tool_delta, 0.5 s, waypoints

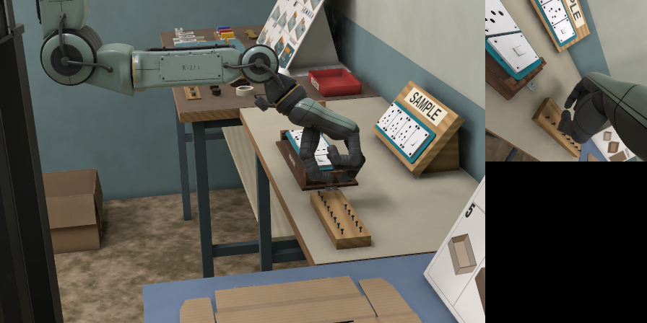R 148 568 1356, 6 90 -43, 99 0 15, 0, tips 22 44 129, 24 69 131, 8 52 90, -14 48 79. Base. Camera 619, -2 36 93, 100 4 0

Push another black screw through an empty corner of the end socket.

R453505532500499500500t500500500i500500500m500500500r500500499 B500500500
